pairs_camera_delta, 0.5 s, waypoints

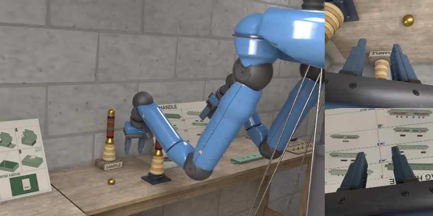R 203 36 1805, -48 68 56, -70 9 -71, 43. L -114 164 1536, -19 84 51, -93 0 -36, 43. Base. Camera 622, 8 -98 -20

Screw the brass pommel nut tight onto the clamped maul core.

R: position x=+0 y=+0 z=+0 | L: position x=-85 y=+93 z=+10 rotation rx=-18.5 ry=-4.3 rz=-8.5 | base forward=+0 left=+0 turn_left=+0.0
